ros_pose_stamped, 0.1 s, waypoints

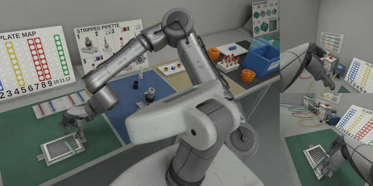R 482 120 77, -16 25 -95, 83 56 1, 17, tips 16 26 122, 18 72 124, 7 47 80, -11 43 71. L 476 394 390, 77 -13 -62, -40 -86 -31, 104, tips 9 10 133, 25 -112 135, 6 -113 135, -11 -113 131. Base. Camera -60 221 765, 61 -45 -65, -51 -85 11
right_pose: {position: {x: 0.4823, y: 0.1197, z: 0.0769}, orientation: {x: -0.461, y: -0.874, z: -0.074, w: 0.133}}
right_gripper: {position: 0.0172}
right_thumb: {thumb_x: 0.0157, thumb_y: 0.0263, thumb_z: 0.1223}
right_index: {index_x: 0.0179, index_y: 0.0723, index_z: 0.1239}
right_middle: {middle_x: 0.0068, middle_y: 0.0470, middle_z: 0.0799}
right_ring: {ring_x: -0.0107, ring_y: 0.0434, ring_z: 0.0710}
left_pose: {position: {x: 0.4757, y: 0.3943, z: 0.3900}, orientation: {x: -0.862, y: 0.258, z: -0.433, w: 0.051}}
left_gripper: {position: 0.1037}
left_thumb: {thumb_x: 0.0088, thumb_y: 0.0099, thumb_z: 0.1331}
left_index: {index_x: 0.0249, index_y: -0.1125, index_z: 0.1348}
left_middle: {middle_x: 0.0065, middle_y: -0.1125, middle_z: 0.1353}
left_ring: {ring_x: -0.0114, ring_y: -0.1132, ring_z: 0.1313}
base: {forward: 0.0000, left: 0.0000, turn_left: 0.000}

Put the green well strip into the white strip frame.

right_pose: {position: {x: 0.4794, y: 0.1239, z: 0.0759}, orientation: {x: -0.355, y: -0.926, z: -0.054, w: 0.118}}
right_gripper: {position: 0.0126}
right_thumb: {thumb_x: 0.0159, thumb_y: 0.0284, thumb_z: 0.1223}
right_index: {index_x: 0.0176, index_y: 0.0712, index_z: 0.1239}
right_middle: {middle_x: 0.0068, middle_y: 0.0470, middle_z: 0.0809}
right_ring: {ring_x: -0.0107, ring_y: 0.0434, ring_z: 0.0720}
left_pose: {position: {x: 0.4759, y: 0.3939, z: 0.3900}, orientation: {x: -0.862, y: 0.259, z: -0.433, w: 0.052}}
